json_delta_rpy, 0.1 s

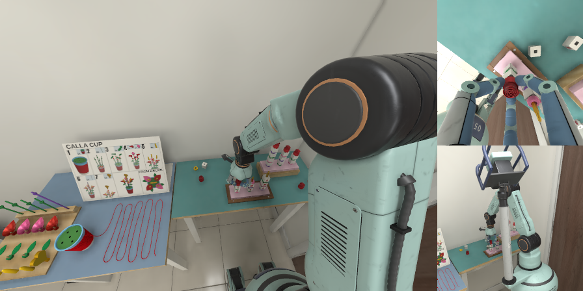R 387 60 913, 0 0 -100, 22 -98 0, 20, tips 0 -18 145, 18 8 146, -13 10 145. Base. Camera 53 199 1523, 69 -9 -72, -13 -99 0

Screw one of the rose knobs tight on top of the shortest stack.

{"arm": {"position": {"x": -0.2, "y": 0.1, "z": 0.6}, "rotation": {"roll": 0.0, "pitch": -0.2, "yaw": -1.7}, "grip": 0.04}}
